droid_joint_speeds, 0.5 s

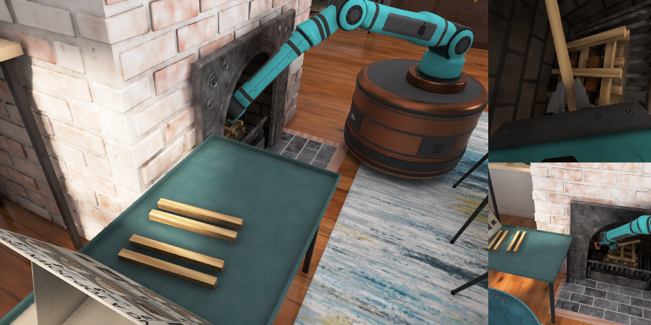R joints 120 70 62 -63 62 -15, -608 -812 320, -72 33 -61, 68 52 -52, 19. Base. Camera 364 -1783 1100, -51 61 -60, 75 66 3

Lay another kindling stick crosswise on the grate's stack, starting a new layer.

[0.12, 0.33, -0.68, 0.26, -0.03, 0.11, 0.91, 0.000, 0.000, 0.000]
